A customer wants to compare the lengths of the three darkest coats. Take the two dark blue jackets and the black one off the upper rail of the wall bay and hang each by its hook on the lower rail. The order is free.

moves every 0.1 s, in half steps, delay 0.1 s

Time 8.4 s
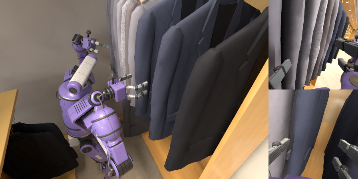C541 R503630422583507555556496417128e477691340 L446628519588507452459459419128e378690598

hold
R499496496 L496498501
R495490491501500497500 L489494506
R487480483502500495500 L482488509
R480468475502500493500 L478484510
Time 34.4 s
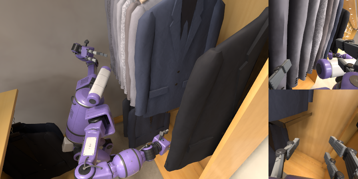C541 R555728399569538562566503425084e435694329 L437648523588507453459458419128e392710603

R505388496496502501500e502502499
R502382506496504501500e514514497
R500378513497504499500e531522497
R500378517497504497500e548530497
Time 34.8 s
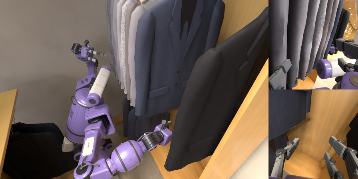C541 R556703399569541559564502423084e436693329 L437648523588507453459458419128e392710603

R498378518497504499500e566528501
R498376518497504499500e569502509
R498376518497504499500
R494380519499504496500
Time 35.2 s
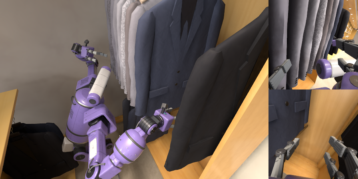C541 R555675402572542556562499421084e449697330 L437648523588507453459459419128e392710603

R492382518500504496500
R488384509502506493500
R483390500503506490500
R473396491505506485500
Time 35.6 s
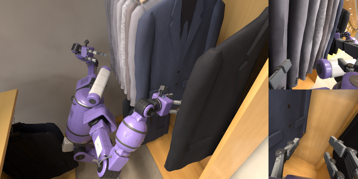C541 R553649405575539553558497419084e463690336 L437648523588507453459458419128e392710603

R464400483506508483500e534492517
R456404473510508479500e526500512
R452408467513508476500e515504505
R444416457516510473500e500512496
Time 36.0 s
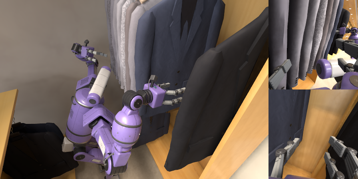C541 R544627400582526550553495416084e471688340 L437648523588507453459458419128e392710603

R435422449519510470500e495520491
R427426441519510465500e489528487
R423428437521510465500e484530485
R425430434521510465500e484526487
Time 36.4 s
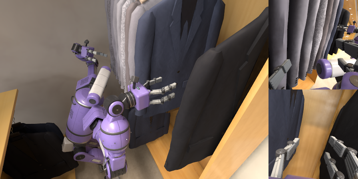C541 R529610388589498545545495411084e470692338 L437648523588507453459458419128e392711603

R430432430521510465500e497526492
R444434429518510468500
R464440424516508473500
R486446420513504476500
